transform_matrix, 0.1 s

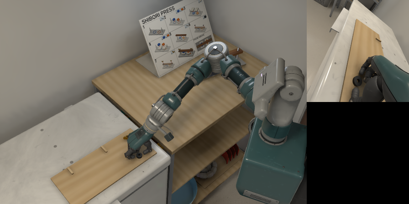R 503 -32 5, 0 1 -100, 67 74 1, 21, tips 17 22 106, 17 72 107, 6 44 74, -10 40 66, -21 39 59. Base. Camera 117 753 1179, 27 -66 -70, -92 -38 0
matrix: -0.742 0.670 0.005 0.503 0.670 0.742 0.007 -0.032 0.001 0.008 -1.000 0.005; gripper: 0.021; thumb: 0.017 0.022 0.106; index: 0.017 0.072 0.107; middle: 0.006 0.044 0.074; ring: -0.010 0.040 0.066; little: -0.021 0.039 0.059
base: 0.000 0.000 0.000

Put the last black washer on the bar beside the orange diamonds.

matrix: -0.742 0.670 0.005 0.503 0.670 0.742 0.007 -0.032 0.001 0.009 -1.000 0.003; thumb: 0.017 0.022 0.107; index: 0.016 0.073 0.107; ring: -0.010 0.040 0.065; little: -0.021 0.040 0.059
